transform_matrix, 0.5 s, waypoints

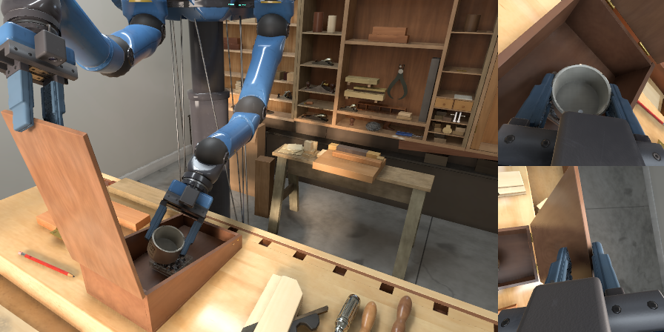R 858 -344 369, 64 6 -77, 62 -63 47, 30. L 748 -202 70, 62 -52 -58, -31 -85 43, 67. Camera 1354 -178 512, -88 21 -42, 23 97 1
right matrix: 0.458 0.616 0.641 0.858 0.772 -0.633 0.056 -0.344 0.440 0.470 -0.765 0.369; gripper: 0.030
left matrix: 0.719 -0.311 0.622 0.748 0.084 -0.849 -0.522 -0.202 0.690 0.427 -0.584 0.070; gripper: 0.067

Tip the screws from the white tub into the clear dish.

right matrix: 0.458 0.616 0.641 0.858 0.772 -0.633 0.056 -0.344 0.440 0.469 -0.766 0.369
left matrix: 0.479 -0.633 0.608 0.747 -0.383 -0.774 -0.504 -0.201 0.790 0.008 -0.613 0.064; gripper: 0.065
